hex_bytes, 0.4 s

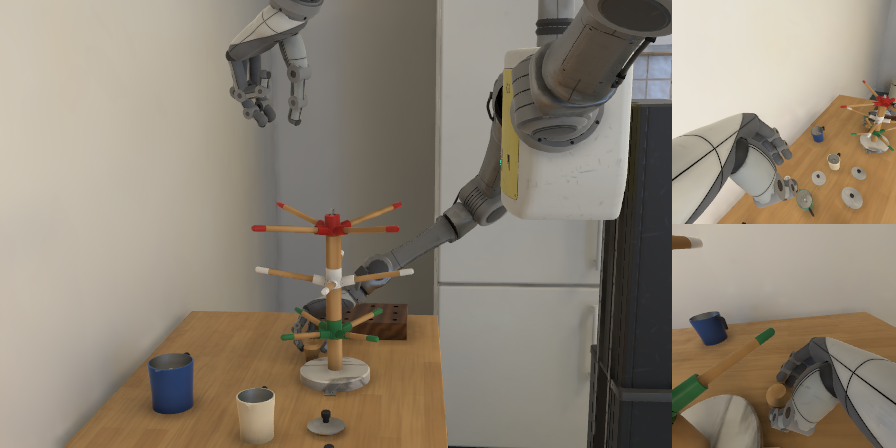R -63 610 1664, -23 76 -60, -93 0 36, 39, tips 14 22 134, 26 77 136, 7 77 135, -11 43 72. L -74 51 997, 13 97 22, 86 0 -52, 29, tips 15 -28 134, 25 -73 135, 7 -74 135, -11 -44 72. Base. Camera 647, 0 19 98, 100 2 0

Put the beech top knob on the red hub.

7F67F7827800800800D2D7F97F38018037ED8038007AE800800800800800800800800800800B6F800800800800800800800800800800800800800800800
